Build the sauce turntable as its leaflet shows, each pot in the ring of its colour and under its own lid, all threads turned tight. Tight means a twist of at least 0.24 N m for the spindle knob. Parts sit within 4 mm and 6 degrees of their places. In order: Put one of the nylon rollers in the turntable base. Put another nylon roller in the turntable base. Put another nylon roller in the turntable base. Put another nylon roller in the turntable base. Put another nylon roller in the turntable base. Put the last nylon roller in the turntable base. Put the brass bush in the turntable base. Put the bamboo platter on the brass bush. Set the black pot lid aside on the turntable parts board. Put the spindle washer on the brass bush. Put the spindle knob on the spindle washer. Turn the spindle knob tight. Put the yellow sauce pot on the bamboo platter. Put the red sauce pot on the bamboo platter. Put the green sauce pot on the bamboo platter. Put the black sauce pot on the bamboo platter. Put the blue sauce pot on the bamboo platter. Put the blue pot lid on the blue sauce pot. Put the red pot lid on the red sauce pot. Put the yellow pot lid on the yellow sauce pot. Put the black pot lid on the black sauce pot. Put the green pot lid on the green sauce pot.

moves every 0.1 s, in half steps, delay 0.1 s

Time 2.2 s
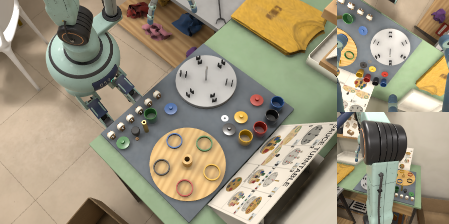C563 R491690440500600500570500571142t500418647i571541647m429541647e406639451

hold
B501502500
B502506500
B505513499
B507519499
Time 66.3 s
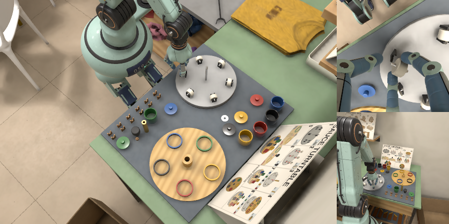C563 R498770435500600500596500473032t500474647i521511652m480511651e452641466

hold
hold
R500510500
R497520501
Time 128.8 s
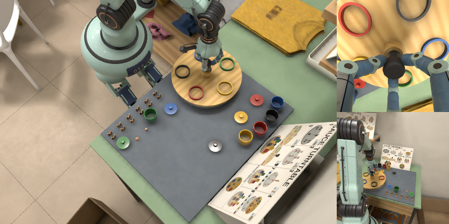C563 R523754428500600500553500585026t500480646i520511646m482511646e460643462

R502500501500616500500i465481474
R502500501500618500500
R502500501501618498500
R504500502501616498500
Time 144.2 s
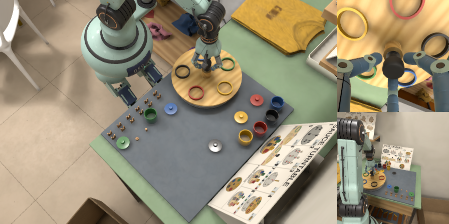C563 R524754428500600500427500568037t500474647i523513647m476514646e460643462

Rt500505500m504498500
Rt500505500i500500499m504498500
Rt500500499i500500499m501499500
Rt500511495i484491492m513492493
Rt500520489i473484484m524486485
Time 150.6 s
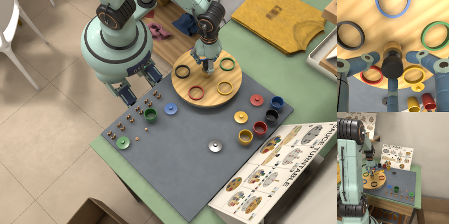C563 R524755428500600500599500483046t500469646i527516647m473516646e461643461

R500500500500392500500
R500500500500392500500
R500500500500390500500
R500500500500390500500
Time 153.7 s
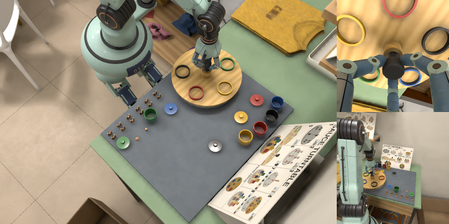C563 R524755428500600500452500588027t500479646i519511646m481511646e461643461

R500500500500604500500t500524487i467482478m529483480
R500498500500604500500t500526485i465481475m532481477
R502498501500604500500t500527484i463480473m534481475
R502500501500604500500
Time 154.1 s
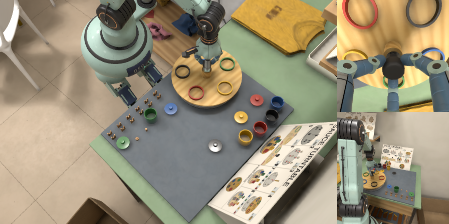C563 R523755428500600500529500596027t500479646i519511646m481511645e461643461

R502498501500604500500m533481475
R502498501500604500500
R502500501500604500500
R502498501500606500500
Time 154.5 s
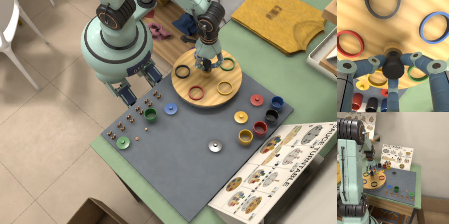C563 R523755428500600500588500547026t500479646i520510646m482511645e461643461

R503498499500602500500
R503500499500604500500
R503498499500580500500
R502498501498538499500
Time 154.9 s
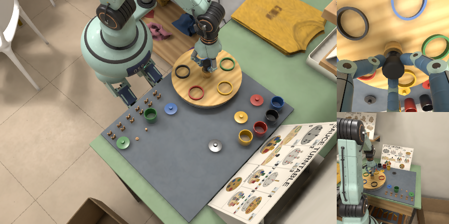C563 R523755428500600500596500473026t500479646i520509646m483511645e461643461

Rt500528483i462483473m531480476
hold
hold
R504500500500538500500i461484473m530479476
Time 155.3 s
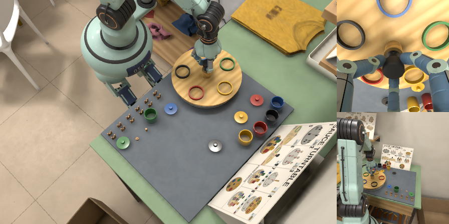C563 R523755428500600500593500464026t500479646i521509646m483512645e460643462

R504500500500574500500
R504498502500586500500
R504500500500582500500
R504500500500552500500i460486473m529477476
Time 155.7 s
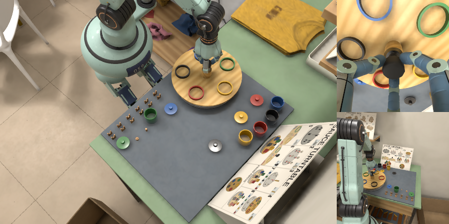C563 R523755428500600500564500423027t500479646i522507646m484513645e461643461

Rt501528483i458489472m527475476
Rt501527484i457491473m526473477
R504498500498502499500t501527484i457492473m525472477
hold
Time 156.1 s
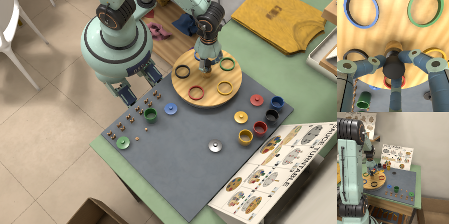C563 R523755428500600500552500414026t500480645i522505646m486515645e461643462

Rt501527484i456493473m525471476
Rt501521489i464491480m523478482
Rt500508497i488497496m508492496
Rt500499500i501500500m499501500
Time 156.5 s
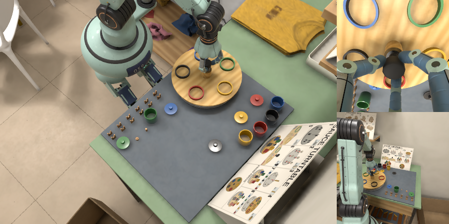C563 R523755428500600500551500414027t500479645i522505646m486515645e460643462

Rt500497500i502502500m497501500
Rt500496500i504504500m496502500
Rt500486500i512511500m485504500
Rt500484500i509511500m485503501
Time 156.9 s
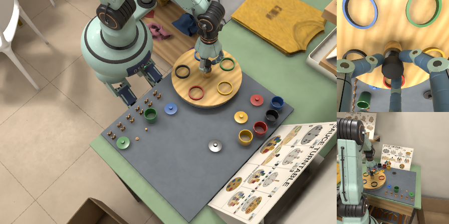C563 R524755428500600500551500414035t500475646i525507646m482517646e461643462

Rt500490500i505509500m488501501
hold
Rt500501500
hold
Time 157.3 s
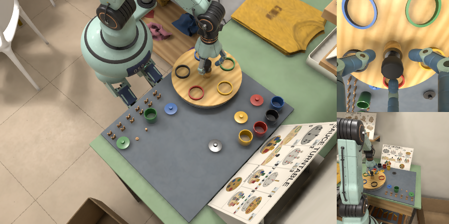C563 R524755428500600500551500414058t500462646i532518646m468519647e461643462

R500494500i500501500
R500486500
R500476500
R502468496
R509462484
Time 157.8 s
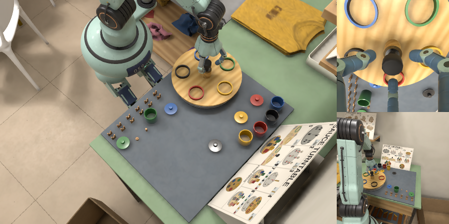C563 R524751428500600500551500414058t500463646i532518646m468519647e458642463

R517462466
R534476434500506500500
R546492407500510500500
R552500392500512500500
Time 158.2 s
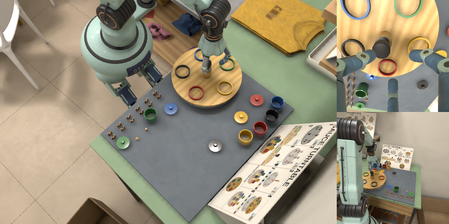C563 R529744417500600500548500412058t500463646i532518646m468519647e465645457

R552502392500514500500
R554502393500514500500
R554506393498512499500
R552516392498512499500
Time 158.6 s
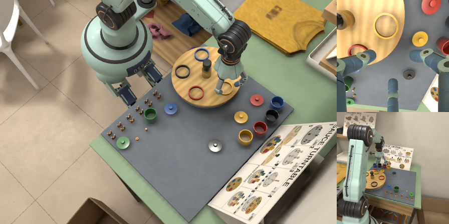C563 R541744394500600501539501408058t500463646i532518646m468519647e479656443

R552526394498514499500
R551542400498514499500
R547560409496514498500
R535576432496512498500
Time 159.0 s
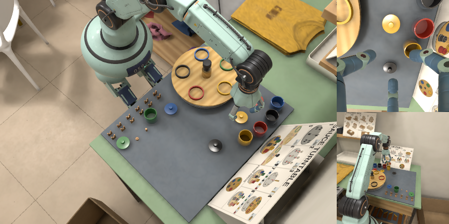C563 R552751371500600501530501405058t500463646i532518646m468519647e492676427

R521582457498508499500
R512570477
R507554490
R503528497
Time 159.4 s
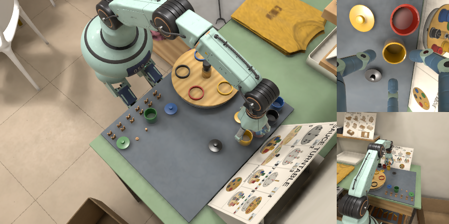C563 R556767362500600501525501403058t500463646i532518646m468519647e496687422

R500512500
hold
hold
R499512502500504500500
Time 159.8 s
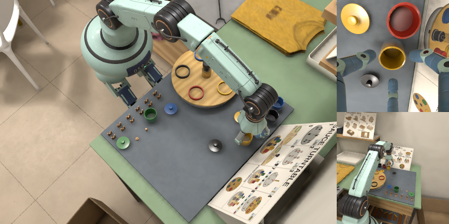C563 R556770362500600500525500403058t500463646i532518646m468519647e496688421

R499526502500508500500
R499532502
R500530500
R500524500
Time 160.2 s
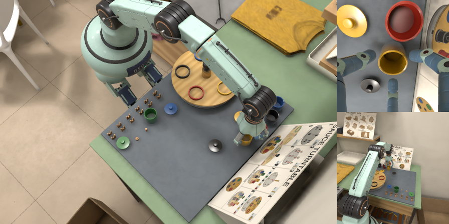C563 R556775362500600500522500402058t500463646i532518646m468519647e497689421

R500516500
R499508502
hold
R500500500
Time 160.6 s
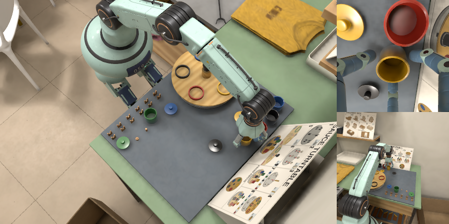C563 R556778362500600500522500402058t500463646i532518646m468519647e497690421

hold
Rt500504500i496498500m504497500
hold
Rt500504500i496498500m504497500
Rt500504500i496498500m504498500
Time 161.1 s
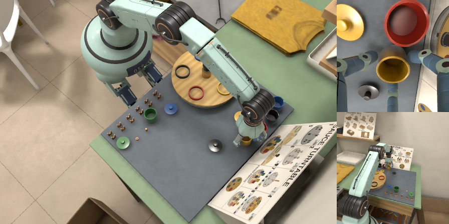C563 R556778362500600500522500402050t500466646i529517646m472516647e497690421

Rt500504500i496498500m504498500
Rt500504500i499499500m501500500
Rt500499501m501499500
Rt500503499i495497498m506496498
Rt500507498i490494497m511493496
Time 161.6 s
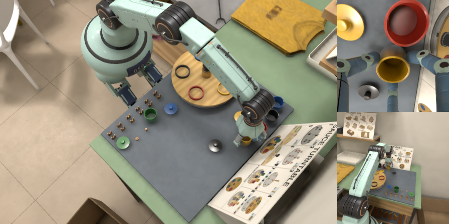C563 R556778362500600500522500402047t500469647i528516647m472516647e497690421

Rt500510496i487492495m514492494
R500498500t500509497
R500488500i488494496m513493495
R500474500
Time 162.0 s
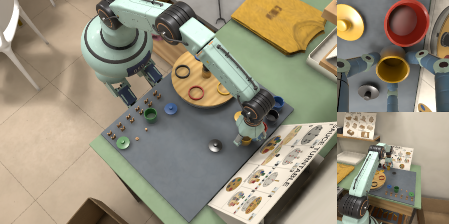C563 R556778362500600500522500402044t500470646i527515646m474515646e497690421

R499460506
R495448515500498500500
R487436540500494500500
R479430567500490500500
